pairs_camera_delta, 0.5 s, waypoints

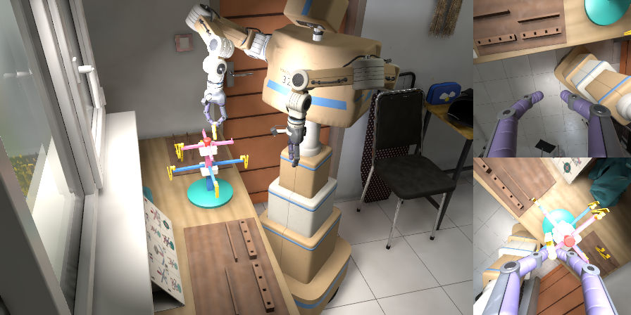R -84 -136 1583, -2 83 56, -86 -30 41, 6, tips 0 -11 144, 0 11 146. L 203 9 1448, 0 82 57, -11 -56 82, 27, tips 0 22 146, 0 -22 147. Base. Camera 1177, -1 -82 -57

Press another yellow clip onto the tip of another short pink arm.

R: position x=+7 y=+90 z=-6 rotation rx=-0.6 ry=-23.9 rz=-16.5 grip=-6 thumb thumb_x=+0 thumb_y=+28 thumb_z=-17 index index_x=+0 index_y=-44 index_z=-32 | L: position x=+0 y=+0 z=+0 grip=+1 thumb thumb_x=+0 thumb_y=+0 thumb_z=+0 index index_x=+0 index_y=+0 index_z=+0 | base forward=+0 left=+0 turn_left=+0.0
